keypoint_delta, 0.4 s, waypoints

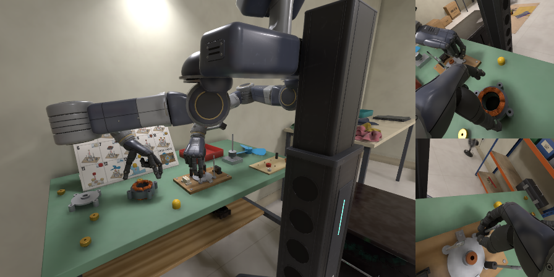R -37 329 719, 4 100 -1, -22 0 -98, 5, tips 15 37 124, 24 56 125, 6 56 125, -11 43 56, -22 42 51. L -244 310 653, 2 95 -31, -100 0 -5, 96, tips 15 12 123, 24 -106 124, 6 -106 126, -10 -40 66, -21 -39 59. Base. Camera 388, 0 26 97, 100 2 0

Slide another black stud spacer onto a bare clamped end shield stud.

R500513499499499497501500506t502509498i499495499m500496498r500500500l501499501 L500499500500500500500500500t500500501i500500500m500500500l500499499 B500500500
